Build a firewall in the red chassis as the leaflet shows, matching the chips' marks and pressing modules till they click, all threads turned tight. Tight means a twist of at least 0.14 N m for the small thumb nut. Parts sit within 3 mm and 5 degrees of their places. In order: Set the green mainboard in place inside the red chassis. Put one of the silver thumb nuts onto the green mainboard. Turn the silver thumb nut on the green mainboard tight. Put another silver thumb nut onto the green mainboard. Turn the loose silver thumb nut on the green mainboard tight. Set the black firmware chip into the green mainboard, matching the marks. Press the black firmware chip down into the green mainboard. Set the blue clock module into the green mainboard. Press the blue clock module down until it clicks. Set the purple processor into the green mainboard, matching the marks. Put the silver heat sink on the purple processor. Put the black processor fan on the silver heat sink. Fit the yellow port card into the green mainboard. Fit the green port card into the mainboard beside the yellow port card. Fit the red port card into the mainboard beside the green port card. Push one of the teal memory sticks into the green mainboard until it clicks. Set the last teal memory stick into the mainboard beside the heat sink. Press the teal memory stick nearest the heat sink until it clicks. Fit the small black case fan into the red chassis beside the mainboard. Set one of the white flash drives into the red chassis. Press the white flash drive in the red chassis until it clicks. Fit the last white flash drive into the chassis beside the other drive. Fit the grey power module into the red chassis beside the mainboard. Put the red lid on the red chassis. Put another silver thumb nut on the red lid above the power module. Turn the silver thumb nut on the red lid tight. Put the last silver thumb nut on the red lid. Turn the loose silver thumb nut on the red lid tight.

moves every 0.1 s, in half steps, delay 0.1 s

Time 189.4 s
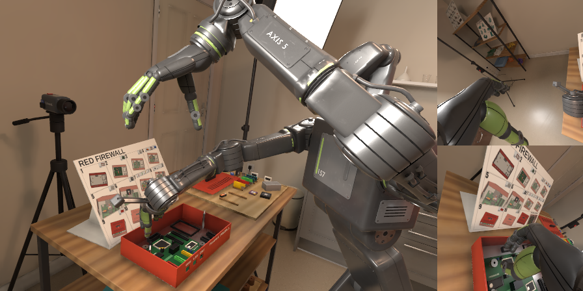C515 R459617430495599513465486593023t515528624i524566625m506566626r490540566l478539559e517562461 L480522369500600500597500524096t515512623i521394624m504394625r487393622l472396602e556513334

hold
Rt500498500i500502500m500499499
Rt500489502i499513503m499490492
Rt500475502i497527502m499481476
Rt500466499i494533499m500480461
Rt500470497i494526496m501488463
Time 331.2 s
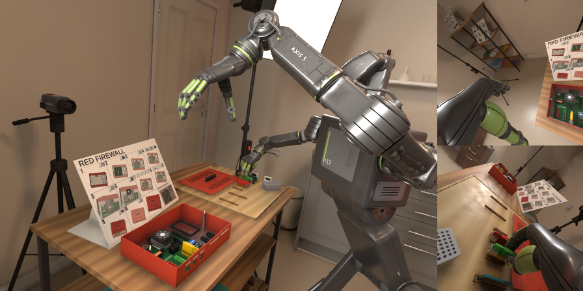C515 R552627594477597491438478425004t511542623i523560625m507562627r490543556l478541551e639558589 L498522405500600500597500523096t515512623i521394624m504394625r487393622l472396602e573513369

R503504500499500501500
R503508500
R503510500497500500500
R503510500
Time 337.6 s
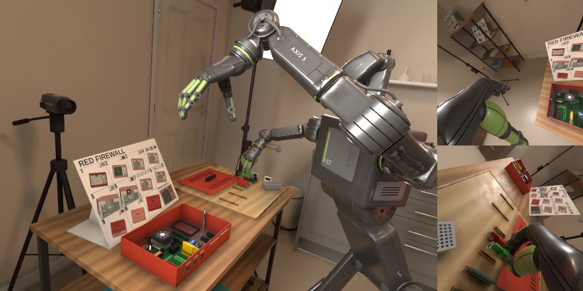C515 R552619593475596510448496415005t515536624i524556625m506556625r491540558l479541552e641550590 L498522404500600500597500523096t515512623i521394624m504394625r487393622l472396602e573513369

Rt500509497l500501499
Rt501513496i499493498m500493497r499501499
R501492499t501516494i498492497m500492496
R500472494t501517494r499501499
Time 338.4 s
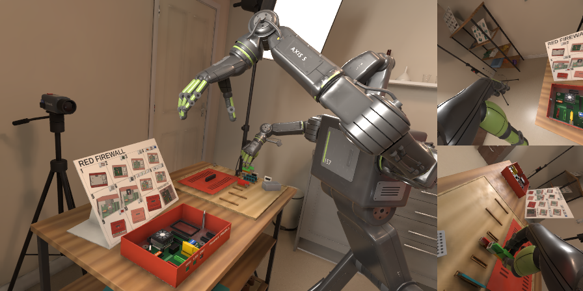C515 R550608588476596510448496415005t515535624i523555625m506555625r490543556l478542551e642545590 L498522405500600500597500523096t515512623i521394624m504394625r487393622l472396602e573513369

R462466394500494500500
R457482387501492501500t501514495i499493498m500493497
R457492384501490501500
R457496384499488501500t501513496i499494498m499494497
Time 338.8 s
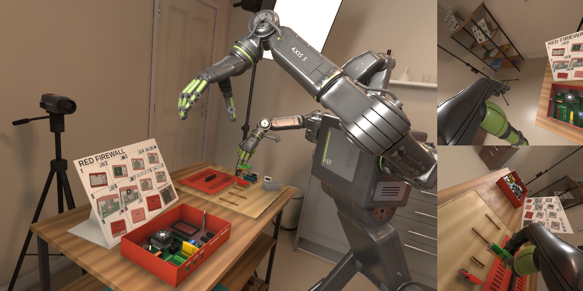C515 R541602566475596510452497412005t515535624i524556625m507556625r490543556l478542551e632539594 L498522404500600500597500523096t515512623i521394624m504394625r487393622l472396602e573513369

R457498384499486501500t501511496m499494497
R458498386499486501500t500510497i499495498m499495498
R460498384499488501500t500509497
R458496383500488503500t501510497
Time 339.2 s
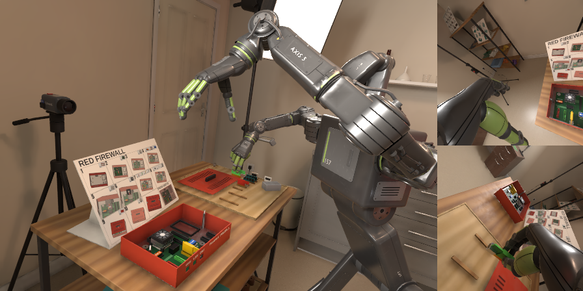C515 R531602541474596507461496408006t515535624i524555625m506556625r490543556l478542551e610538597 L497522405500600500597500523096t515512623i521394624m504394625r487393622l472396602e573513369

R458496383501488501500
R460498384500492500500
R460498384499494501500
R460496384499496501500
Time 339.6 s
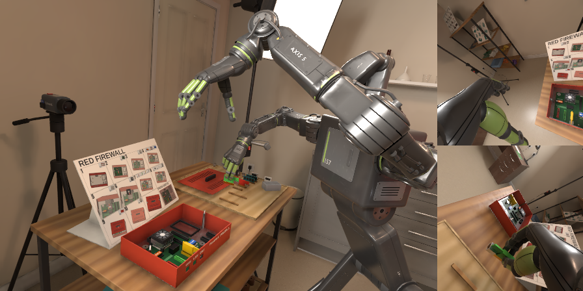C515 R522602515474596506469497405006t515535624i524555625m506556626r490543556l478542551e583543593 L497522404500600500597500523096t515512623i521394624m504394625r487393622l472396602e573513369

R460496384e376520440
R458496383500500503500e381514429
R457496384
R458498386499504501500
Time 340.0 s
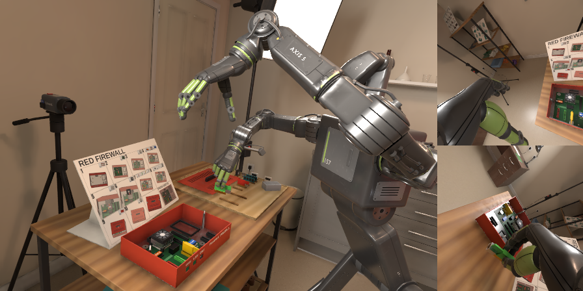C515 R512602490473596505470497405006t515535624i524555625m506556626r490543556l478542551e557547578 L497522404500600500597500523096t515512623i521394624m504394625r487393622l472396602e573513369

R460498384500506500500
R460498384501508501500
R460496384500510503500e429510386
R458496386499512501500e441506386
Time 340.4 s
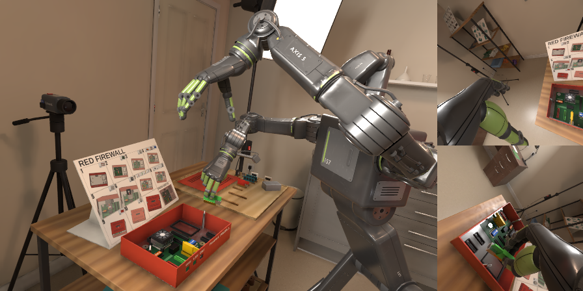C515 R502602465473596507465497406006t515535624i524555625m506556626r490543556l478542551e539550555 L497522404500600500597500523096t515512623i521394624m504394625r487393622l472396602e573513369

R458498386499514501500e451504379
R458502386500516503500e462506376
R458508389500516503500
R459522394500516503500
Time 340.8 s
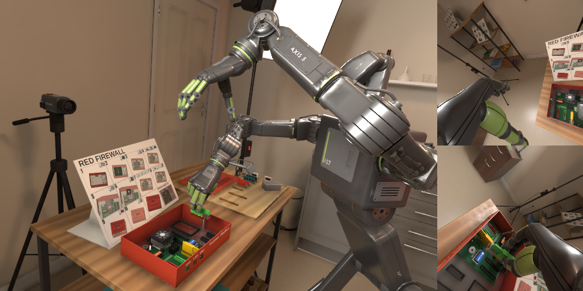C515 R493602440474596510456497410006t515535624i524555625m506556626r490543556l478542551e530552528 L497522404500600500597500523096t515512623i521394624m504394625r487393622l472396602e573513369

R465542408499514501500
R479564446499510501500
R494576483
R499572504
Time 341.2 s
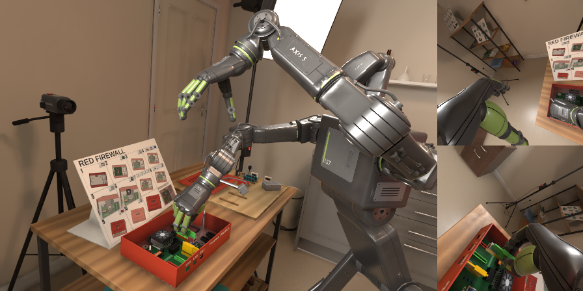C515 R487613423474596512448497415006t515535624i524555625m506556626r490543556l478542551e531559512 L497522404500600500597500523096t515512623i521394624m504394625r487393622l472396602e573513369

R500554508
R500528506500500500500
hold
R501500501
